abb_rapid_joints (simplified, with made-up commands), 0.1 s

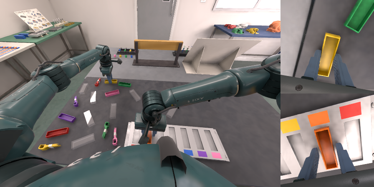R joints 95 8 -109 115 -93 72 -81, 296 23 29, 0 0 -100, -13 99 0, 34. L joints 75 33 -74 43 -104 86 -66, 613 351 20, 0 0 -100, -97 -25 0, 26. Torso joints 389. Base. Head 13 46. Camera 108 18 468, 68 16 -72, 22 -97 0
T_ROB_R: MoveAbsJ [94.7,8.2,-109.0,115.1,-93.4,71.5,-80.7], v10, fine, tool0;
T_ROB_R: g_MoveTo 34.3;
T_ROB_L: MoveAbsJ [75.5,32.7,-74.1,43.4,-104.1,86.4,-65.9], v10, fine, tool0;
T_ROB_L: g_MoveTo 25.5;
Set_torso [389.2];
Set_base [0.0,0.0,0.0];
Set_head [13.0,45.9];

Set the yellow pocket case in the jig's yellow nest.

T_ROB_R: MoveAbsJ [95.2,8.3,-108.5,115.4,-92.9,71.8,-80.7], v20, fine, tool0;
T_ROB_R: g_MoveTo 40.3;
T_ROB_L: MoveAbsJ [75.9,33.0,-74.1,44.0,-104.0,87.0,-65.7], v30, fine, tool0;
T_ROB_L: g_MoveTo 18.6;
Set_base [-0.1,0.0,0.0];
